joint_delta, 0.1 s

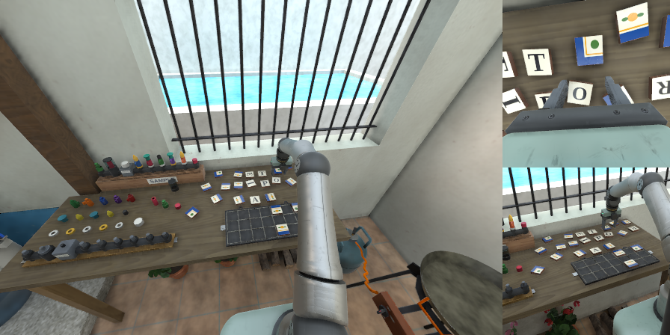R joints 17 60 13 58 -11 52 -5, 754 -137 46, 20 0 -98, -2 -100 0, 66. Torso joints 500. Camera 18 138 703, 77 -11 -63, -14 -99 0

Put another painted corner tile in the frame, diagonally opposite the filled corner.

R485585499342500552485500
